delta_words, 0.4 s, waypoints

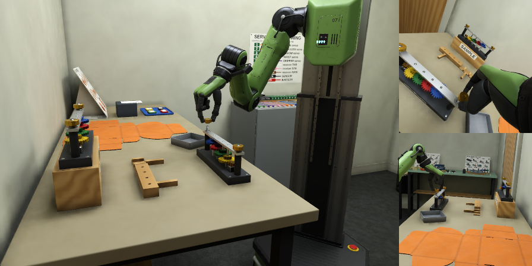R 27 185 931, -1 100 0, -88 -1 -48, 13, tips 15 27 124, 15 65 126, 7 45 65, -10 42 57. Base. Camera 312, 0 24 97, 100 0 0

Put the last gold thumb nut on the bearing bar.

R down 2 ccw 1 tipleft 1 close 13t501505499i501494499m500500500r500500500 B500500500
